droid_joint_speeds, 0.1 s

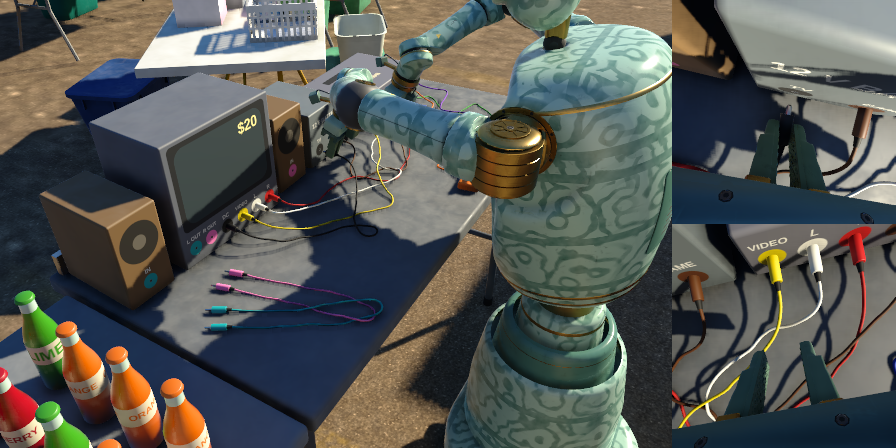R joints 117 46 -119 110 -129 71 -129, 567 -224 79, 38 0 -93, 1 -100 0, 32. L joints 104 -8 -111 56 104 -75 91, 636 -63 47, 36 -1 -93, 1 -100 2, 11. Torso joints 228. Base. Camera -137 1057 804, 46 -67 -59, -84 -54 -4

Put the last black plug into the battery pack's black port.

[0.00, 0.00, 0.00, 0.00, 0.00, 0.00, 0.00, 0.71, -0.01, 0.02, 0.00, 0.01, -0.01, 0.01, -0.01, 1.00, 0.000, 0.000, 0.000, 0.00]
